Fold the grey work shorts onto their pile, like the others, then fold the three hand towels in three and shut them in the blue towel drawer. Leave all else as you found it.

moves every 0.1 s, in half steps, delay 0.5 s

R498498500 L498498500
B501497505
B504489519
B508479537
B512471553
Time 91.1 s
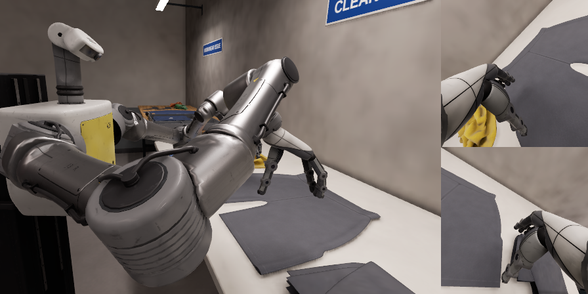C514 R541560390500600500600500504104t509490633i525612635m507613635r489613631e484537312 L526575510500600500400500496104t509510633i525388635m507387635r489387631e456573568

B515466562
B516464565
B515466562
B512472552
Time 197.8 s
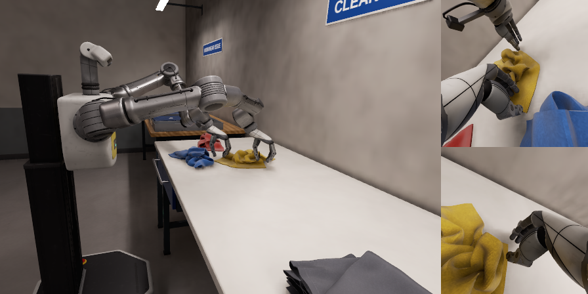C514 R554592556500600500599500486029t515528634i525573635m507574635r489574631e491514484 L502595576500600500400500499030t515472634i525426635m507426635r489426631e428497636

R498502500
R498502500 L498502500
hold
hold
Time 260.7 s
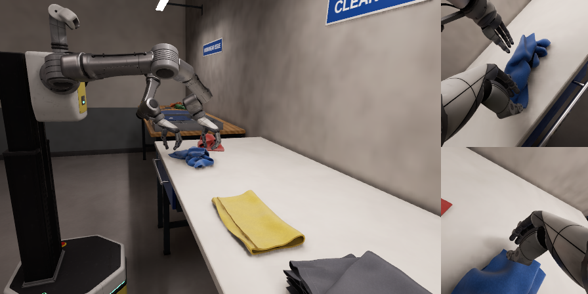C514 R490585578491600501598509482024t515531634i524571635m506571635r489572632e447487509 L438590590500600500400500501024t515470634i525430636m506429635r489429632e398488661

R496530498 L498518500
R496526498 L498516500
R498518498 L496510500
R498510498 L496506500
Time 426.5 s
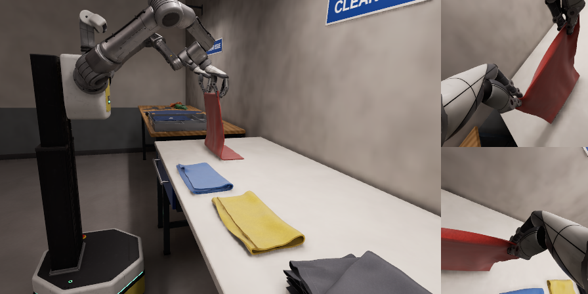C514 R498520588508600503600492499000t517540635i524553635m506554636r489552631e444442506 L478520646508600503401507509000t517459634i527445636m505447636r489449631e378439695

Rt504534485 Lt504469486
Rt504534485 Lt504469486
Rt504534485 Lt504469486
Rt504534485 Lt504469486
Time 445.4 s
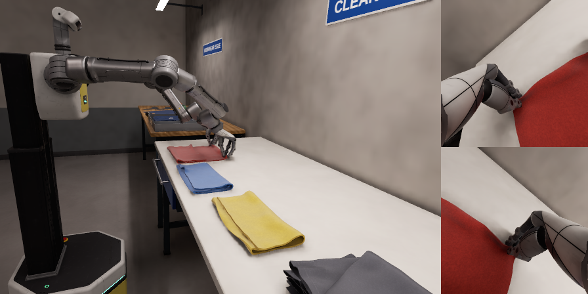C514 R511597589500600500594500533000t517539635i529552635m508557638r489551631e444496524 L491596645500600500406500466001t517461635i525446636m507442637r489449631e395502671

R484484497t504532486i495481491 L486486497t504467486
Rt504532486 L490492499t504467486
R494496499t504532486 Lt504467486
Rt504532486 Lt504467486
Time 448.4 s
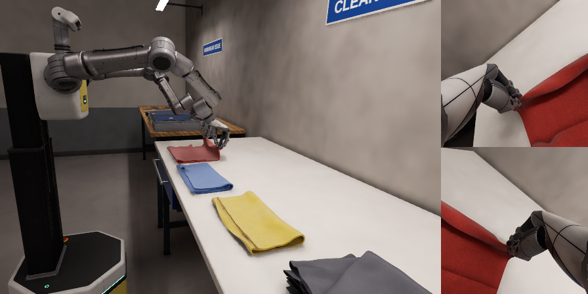C514 R502584586500600500594500533000t517540635i526553636m508556638r489551631e442480519 L482584642500600500406500466001t517461635i525446636m507441637r489449631e392490677

R451480486497500506500t504532486 L453480486499500506500t504467485
R451484486t504532486 L453484484499500506500t504467485
R451492484497500506500t504532486 L453492484499500506500t504467485
R451502484t504532486 L451502484t504467485
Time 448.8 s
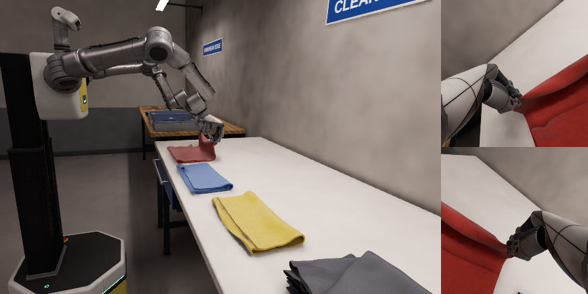C514 R495578583500600500594499533000t517540635i526553636m508556638r489551631e440472515 L474578640501600500406501466001t517461635i525446636m507441637r489449631e389484681

R451510486500500504500t504532486e498496496 L451510484498500504500t504467486e495500506
R451518486500500504500t504532486 L453518486498500504500t504467486e497506506
R453524486498500504500t504532486 L455524486498502504500t504467485e500512504
R457528484498500504500t504532486 L457528486500500504500t504467485
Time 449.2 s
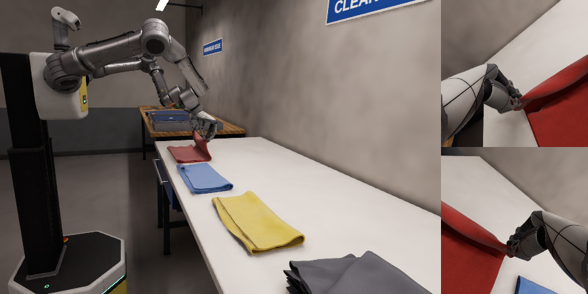C514 R485575580498600499594502533000t517540635i526553636m508556638r489551631e438466511 L465574637498600499406498466001t517461635i525446636m507441637r489449631e386479683

R459528486498500504500t504532486 L459530486500500504500t504467485
R463530487t504532486 L461532486t504467485
R463532489500500502500t504532486 L465532489t504467486m499513494
R465536489500500502500t504532486 L467536491500500502500t504467486
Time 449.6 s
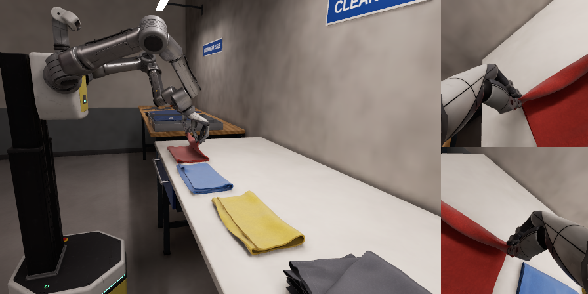C514 R475577577495600499594505533000t517540635i526553636m508556638r489551631e437464509 L455577633495600498406495466001t517461635i525446636m507441637r489449631e384479685

R469538491498500502500t504532486 L469538489498500504500t504467485
R473538492498500502500t504532486 L473538492t504466485e506528497
R478532494t504532486 L478534494t504466485
R484524495t504532486 L484524495t504466485
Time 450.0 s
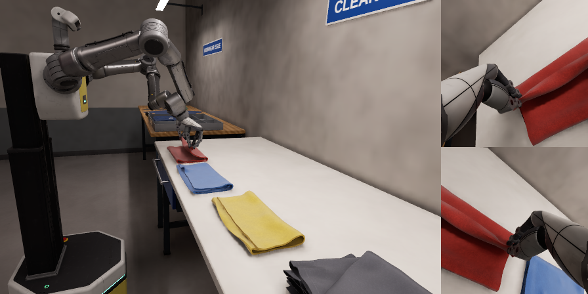C514 R468584574493600498594507533000t517540635i526553636m508556638r489551631e438467508 L447584630494600498406493467001t517461635i525446636m507442637r489449631e384483686

R488514497t504532486 L490514497t504466485
Rt504532486 L494504499t504466485
R496500500t504532486 Lt504466485
Rt504532486 Lt504466485
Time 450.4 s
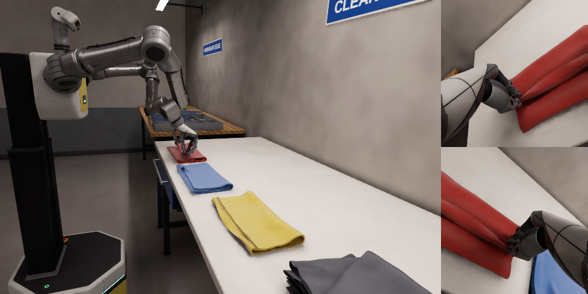C514 R462592572492600497594509533000t517540635i526553636m508556638r489551631e440473507 L441592628492600497406492467001t517461635i525446636m506442637r489449631e385489687

Rt504532486 Lt504466485
Rt504532486 Lt504466485
Rt504532486 Lt504466485
R498500500t504532486 Lt504466485
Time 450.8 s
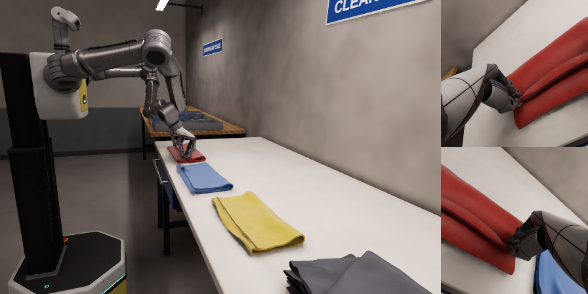C514 R460595571492600497594509533000t517540635i526553636m508556638r489551631e441476507 L440595628492600497406491467001t517461635i525446636m506442637r489449631e385492687

R500500500t504532486 Lt504466485
Rt504532486 Lt504466485
Rt504532486 Lt504466485
Rt504532486 Lt504466485
Rt504532486 Lt504466485
Rt503527489i495486494m498490494r500503501 Lt503471488i496514494m500509495r500497501
Rt500510495i499504500m499504498r500508500 Lt501489495i499499499m501497497r500492500
Rt498491499i501515501m499512498r500518501 Lt498509499i500483500m500487499r500480502
Rt498485500i501519500m500515499r500519500 Lt498515499i500482500m500488499r500479500
Rt497482501i500518500m500513499r500512500 Lt497518500i500480499m500485500
Rt498491500i500510499m500510500r500509499 Lt499509500i500490499m500492500r500493499
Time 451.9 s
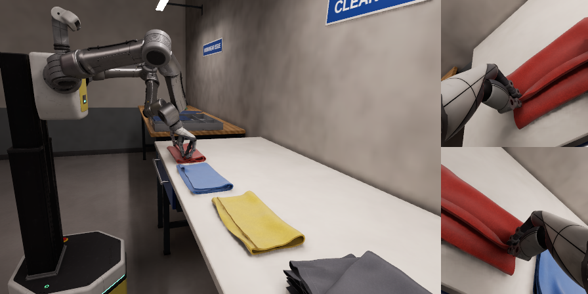C514 R461595571492600497594509533000t517540635i526553636m507556638r489551631e441476507 L440595628492600497406491467001t517461635i525446636m506442637r489449631e385492687

Ri500503499 Lt500502500i500497500m500496500
Rr500504500
Rt500501500 Lt500499500
hold
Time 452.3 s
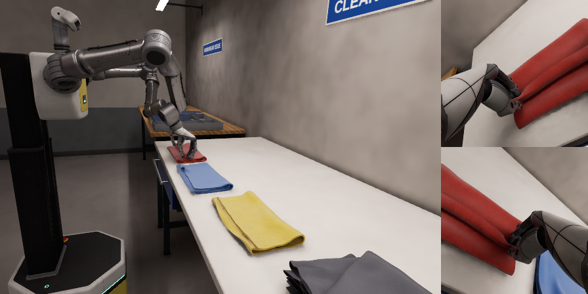C514 R461595571492600497594509533017t516534634i525567636m506567635r489568632e441476507 L440595628492600497406491467019t516467634i525433636m506431635r489431633e385492687

hold
hold
hold
hold
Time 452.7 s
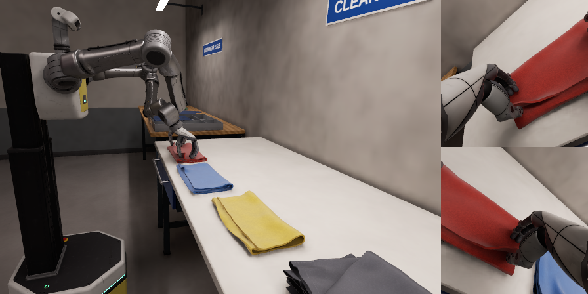C514 R461595571492600497594509533036t514525634i525576635m506576635r489577631e441476507 L440595628492600497406491467036t514476634i525423636m507423635r489424632e385492687

R494498499 L496498500
R492498497500500502500 L492500497
R486500495 L486500495500500502500
R478500494500500504500 L479500492500500504500
R469500491e500496504 L471498491500500504500
R463498489498500504500e500494504 L463498489498500504500
R459496486497500506500 L459498488497500506500
R457496486497500506500 L457496486497500506500
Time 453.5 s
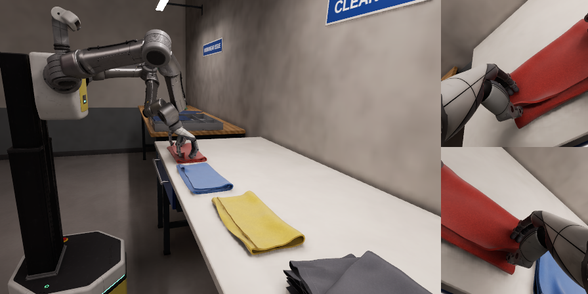C514 R460595571491600497594509533035t514526634i525576635m506577635r489577631e441476507 L439595628492600497406491467036t514475634i525424636m507423635r489424632e385492687

R461496486497500506500 L461496486499500506500
R467496489497500506500 L467496489499500506500e502492496
R473492492 L473492490
R478488494 L481486492498500504500
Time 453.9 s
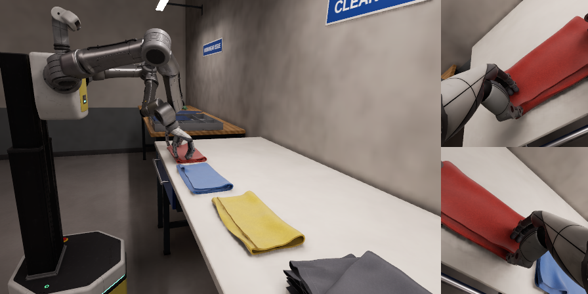C514 R454595569489599496594511533035t514526634i525576635m506577635r489577631e440475507 L434595626489599496406489467036t514475634i525424636m507423635r489424632e385492687

R484476495500500502500 L484476495
R486466497 L488466499
R490458497 L490458499
R494458499 L494458499
